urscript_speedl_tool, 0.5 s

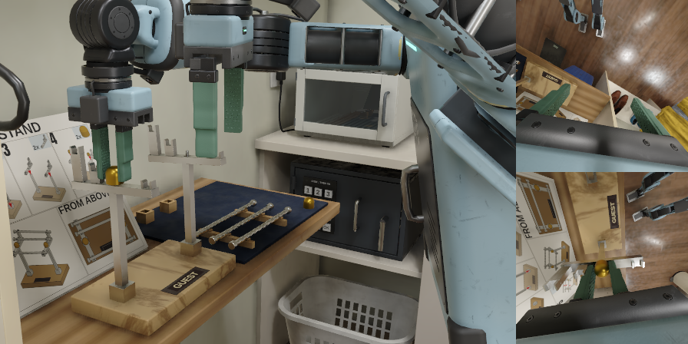R -204 230 792, 1 100 -1, 92 -1 -39, 25. L -37 128 597, 0 100 0, -17 0 -98, 110. Base. Camera 462, 0 28 96, 100 -2 0

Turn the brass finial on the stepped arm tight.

speedl(in_tool([0.000, -0.001, 0.001, 0.00, 0.01, 1.93]), a=5) # right
rq_move(255) # right
speedl(in_tool([0.000, 0.000, 0.000, 0.00, 0.00, 0.00]), a=5) # left
rq_move(0) # left
set_base([0.000, 0.000, 0.000])
